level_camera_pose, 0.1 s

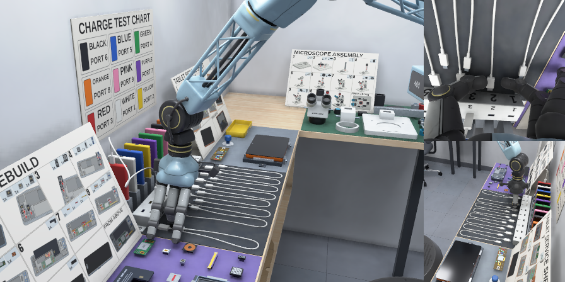R -87 568 930, -6 100 -3, -18 -4 -98, 25, tips 0 -25 158, 30 124 157, 0 23 160, -30 125 157. Base. Camera 574, 0 36 93, 100 -1 0
R478642482494600497482496402025t500500500i500500500m500500500r500500500 B500500500

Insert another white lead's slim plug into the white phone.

R478642480494600493482492402025t500501500
